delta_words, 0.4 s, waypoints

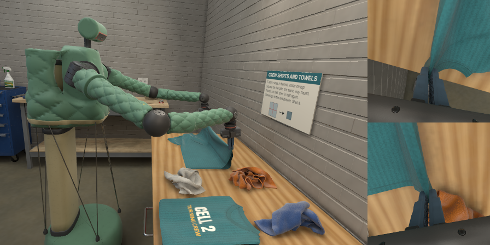R 314 451 1250, 15 99 3, 98 -15 14, 4. L 222 451 1879, 15 99 2, -98 15 -14, 4. Base. Camera 1387, 2 24 97, 100 -7 0

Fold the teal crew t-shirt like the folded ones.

R right 44 down 36 away 6 tipnear 1 open 2 L right 44 down 35 away 5 tipaway 0 open 2
